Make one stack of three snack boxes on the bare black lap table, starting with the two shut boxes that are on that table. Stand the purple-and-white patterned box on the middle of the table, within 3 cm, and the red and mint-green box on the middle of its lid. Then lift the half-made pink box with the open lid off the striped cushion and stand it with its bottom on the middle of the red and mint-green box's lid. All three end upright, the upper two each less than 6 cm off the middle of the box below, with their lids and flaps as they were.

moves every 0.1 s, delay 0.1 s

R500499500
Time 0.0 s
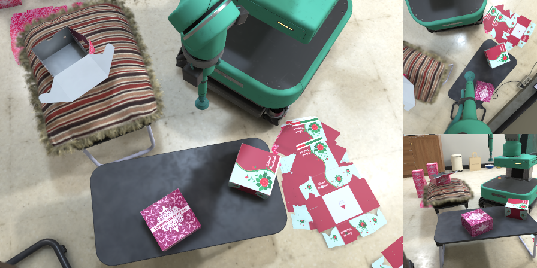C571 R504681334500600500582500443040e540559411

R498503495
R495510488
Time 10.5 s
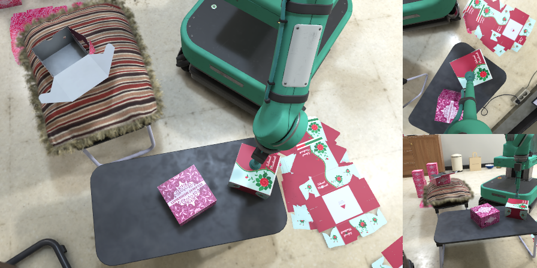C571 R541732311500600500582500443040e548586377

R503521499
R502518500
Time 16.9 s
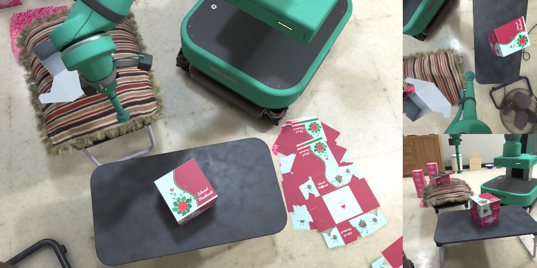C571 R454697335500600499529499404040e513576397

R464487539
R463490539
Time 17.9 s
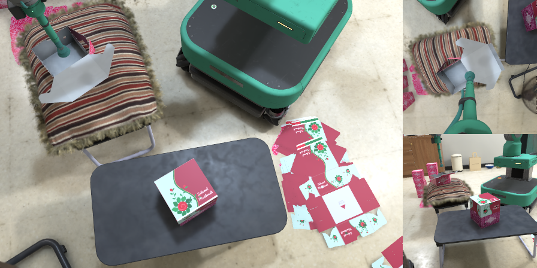C571 R415694377501600499530499404040e494579415

R476518527
R484515518
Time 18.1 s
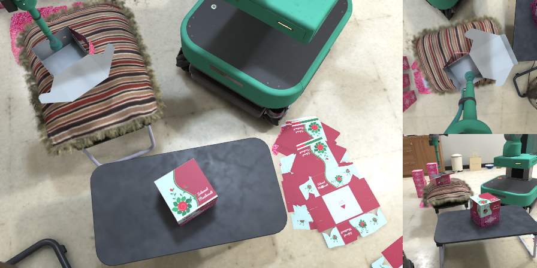C571 R407698384501600499530499404040e488583417

R492508509
hold
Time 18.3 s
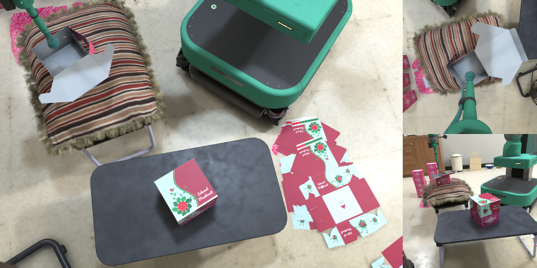C571 R403702389501600500529499404040e485586419

R500499500
hold
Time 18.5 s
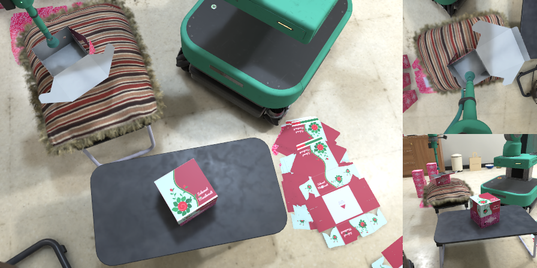C571 R403702389500600500529500404040e485586419

R501501500
R501508501
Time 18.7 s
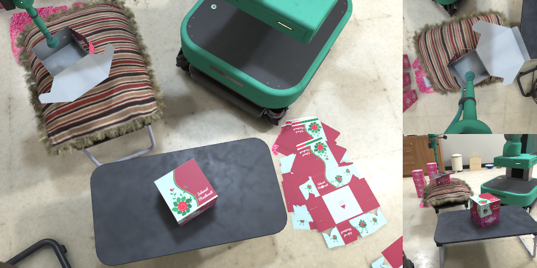C571 R403702389500600500529500404040e485586419

R501517501
R501529501
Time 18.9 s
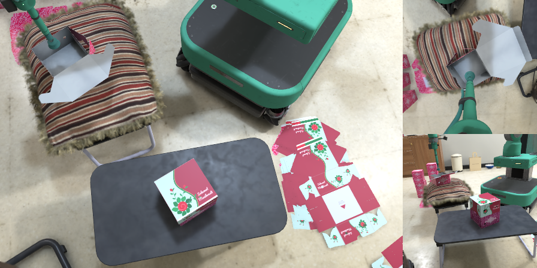C571 R403705389500600500529500404040e485587419

R501537502
R502539502
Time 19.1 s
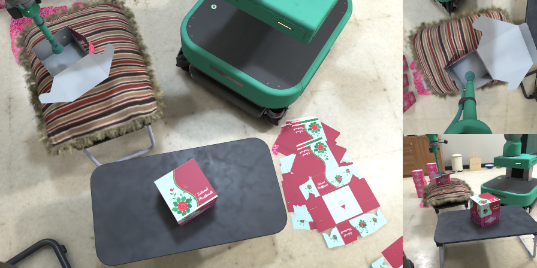C571 R403710390500600500529500404040e483589418

R502537501
R501530501
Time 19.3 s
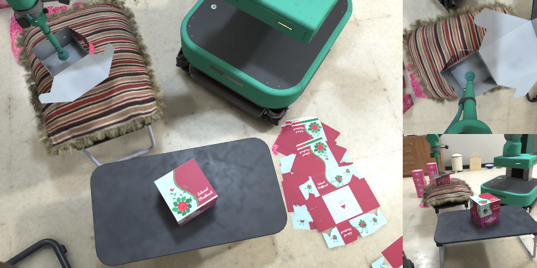C571 R403721390501600500529500404040e481594418

R501525501
R500517500
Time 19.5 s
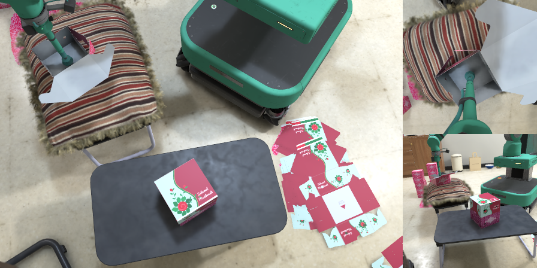C571 R404728390501600500529500404040e479597417

R500512500
R500505500
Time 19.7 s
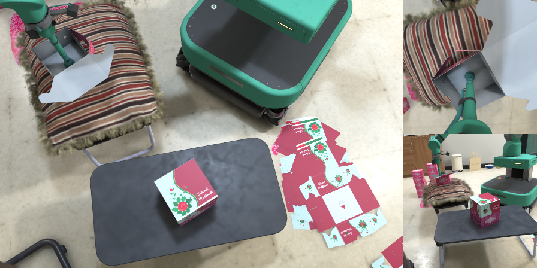C571 R403731390500600500529500404040e478600417

hold
hold
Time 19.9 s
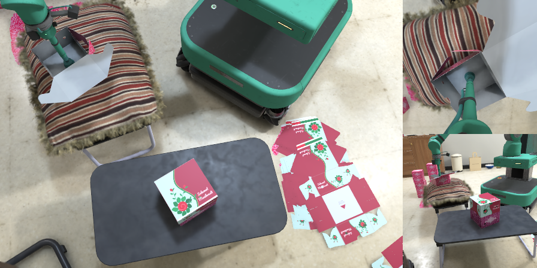C571 R403732390500600500529500404040e478600417

R501500501500500500460
hold
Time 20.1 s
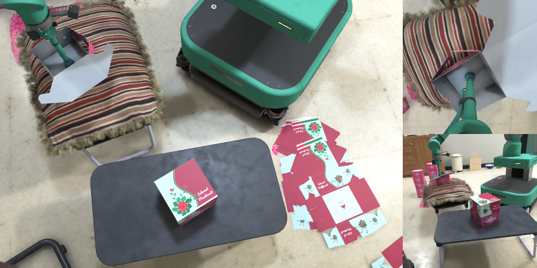C571 R403732390500600500529500404040e478600417

hold
hold
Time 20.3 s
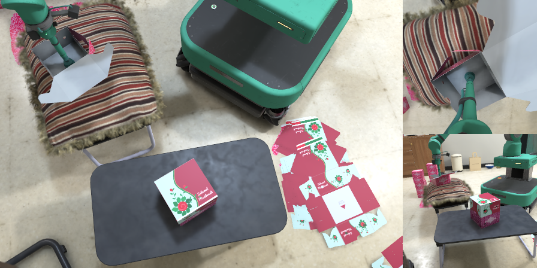C571 R403732390500600500529500404040e478600417

hold
hold
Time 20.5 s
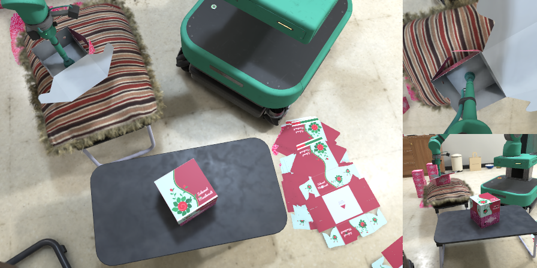C571 R403732390500600500529500404000e478600417

R500499500
R500489500
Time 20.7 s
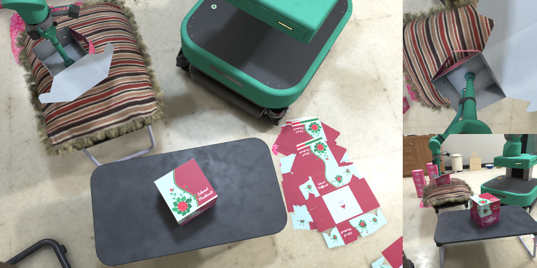C571 R404732390500600500529500404000e478600417

R502477498
R508467489
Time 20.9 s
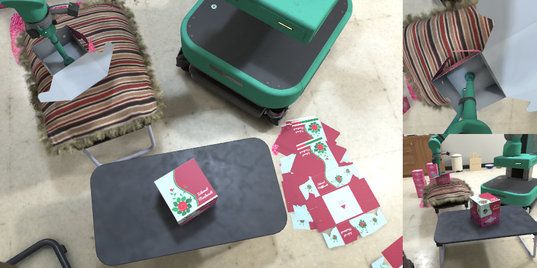C571 R404729390500600500529500404000e478599417

R517466480
R527477470
